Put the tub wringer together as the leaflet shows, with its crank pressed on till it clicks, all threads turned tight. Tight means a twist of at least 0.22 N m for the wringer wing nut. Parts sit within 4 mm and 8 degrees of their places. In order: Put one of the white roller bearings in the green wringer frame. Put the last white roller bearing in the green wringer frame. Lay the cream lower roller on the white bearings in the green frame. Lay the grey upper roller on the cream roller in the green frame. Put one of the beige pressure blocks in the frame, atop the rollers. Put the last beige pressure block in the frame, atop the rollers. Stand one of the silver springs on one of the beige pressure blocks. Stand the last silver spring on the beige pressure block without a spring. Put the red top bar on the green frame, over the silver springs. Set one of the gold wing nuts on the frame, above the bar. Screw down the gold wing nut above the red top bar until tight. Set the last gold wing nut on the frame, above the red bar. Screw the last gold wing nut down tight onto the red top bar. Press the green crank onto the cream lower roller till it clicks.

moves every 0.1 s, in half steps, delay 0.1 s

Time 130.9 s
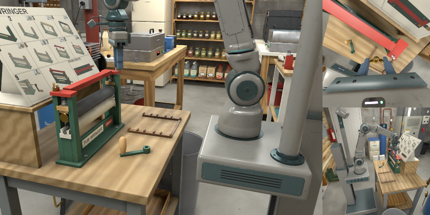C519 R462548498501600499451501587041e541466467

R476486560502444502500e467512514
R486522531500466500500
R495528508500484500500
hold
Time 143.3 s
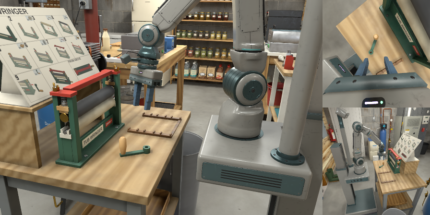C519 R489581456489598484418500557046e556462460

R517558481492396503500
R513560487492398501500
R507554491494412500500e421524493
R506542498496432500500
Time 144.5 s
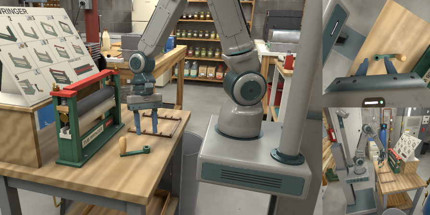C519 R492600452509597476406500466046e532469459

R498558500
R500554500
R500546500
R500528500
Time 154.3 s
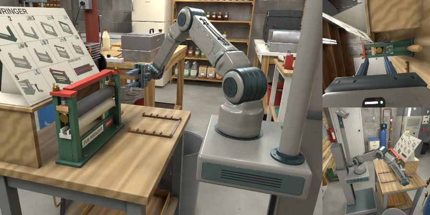C519 R466573532450501414500600501044e532509533

hold
hold
hold
hold
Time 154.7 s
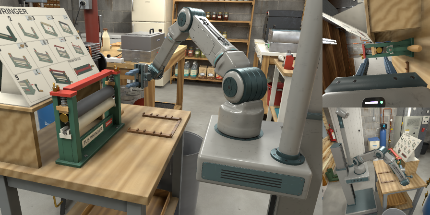C519 R466573532450501414500600501044e532509533

done
